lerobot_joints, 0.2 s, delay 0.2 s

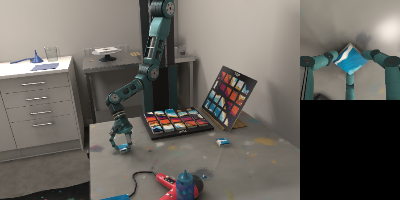R joints 57 16 62 41 -76 89, 347 -289 23, 0 0 -100, -91 -41 0, 58, tips 0 -37 152, 33 19 152, -33 19 152. Torso joints 765. Base. Camera 1455 -319 705, -92 15 -37, 18 98 -6
{"j1.pos": 57.3, "j2.pos": 16.0, "j3.pos": 62.4, "j4.pos": 40.7, "j5.pos": -75.7, "j6.pos": 88.9, "grip.pos": 39, "thumb_x.pos": 0.0, "thumb_y.pos": -36.9, "thumb_z.pos": 152.4, "index_x.pos": 32.9, "index_y.pos": 19.0, "index_z.pos": 152.5, "middle_x.pos": -32.5, "middle_y.pos": 18.8, "middle_z.pos": 152.5, "t1.pos": 765.5, "forward.pos": 0.0, "left.pos": 0.0, "turn_left.pos": 0.0}

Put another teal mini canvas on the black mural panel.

{"j1.pos": 55.3, "j2.pos": 12.9, "j3.pos": 77.2, "j4.pos": 39.4, "j5.pos": -84.9, "j6.pos": 96.1, "grip.pos": 28, "thumb_x.pos": 0.0, "thumb_y.pos": -30.6, "thumb_z.pos": 150.7, "index_x.pos": 24.8, "index_y.pos": 14.5, "index_z.pos": 149.7, "middle_x.pos": -24.2, "middle_y.pos": 14.2, "middle_z.pos": 150.0, "t1.pos": 765.5, "forward.pos": -0.1, "left.pos": 0.0, "turn_left.pos": 0.0}
